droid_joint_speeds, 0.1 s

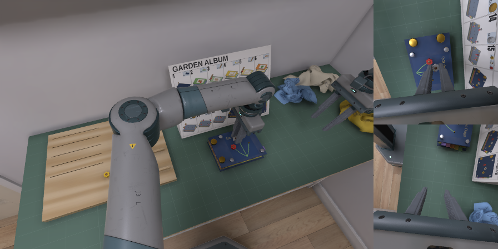R joints 75 82 -66 111 -76 92 -60, 469 -466 938, 0 26 -97, 100 0 0, 50. L joints 92 -5 -94 84 92 -87 -1, 533 -169 878, 0 1 -100, 100 -1 0, 19. Torso joints 631. Base. Camera 223 143 1522, 54 -19 -82, -32 -95 1

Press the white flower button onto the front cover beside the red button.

[0.03, 0.00, -0.01, 0.00, 0.01, 0.02, 0.01, 0.61, 0.01, -0.02, -0.03, -0.02, 0.01, 0.03, 0.01, 1.00, -0.009, 0.000, 0.000, 0.00]
